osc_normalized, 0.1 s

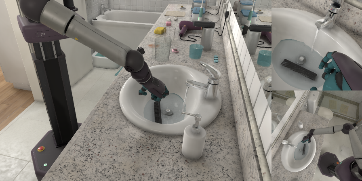R 538 300 888, -39 2 -92, 49 85 -19, 29, tips 16 16 107, 16 78 107, 7 43 74, -10 40 66, -21 39 59. Camera 1200 -149 1425, -74 41 -54, 49 87 -1

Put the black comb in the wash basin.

[0.006, -0.027, 0.064, 0.000, 0.000, 0.000, 0.38, 0.000, 0.000, 0.000, 0.000, 0.000, 0.000, 0.000, 0.000, 0.000, 0.000, 0.000, 0.000, 0.000, 0.000, 0.000]
